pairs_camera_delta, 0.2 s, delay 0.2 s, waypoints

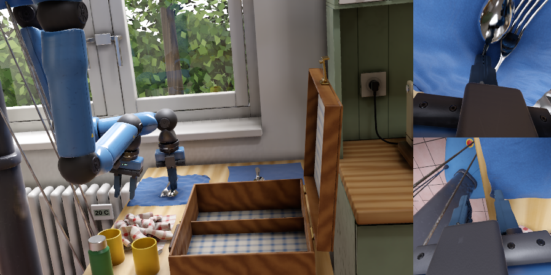R -258 177 1673, -11 95 30, 99 14 -7, 37. L -110 157 1774, 10 95 29, -99 10 -1, 0. Base. Camera 659, -10 -95 -28

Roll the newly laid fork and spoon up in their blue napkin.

L: position x=-1 y=-1 z=-6 rotation rx=-0.4 ry=+1.2 rz=+0.4 grip=+17 | base forward=+0 left=+0 turn_left=+0.0
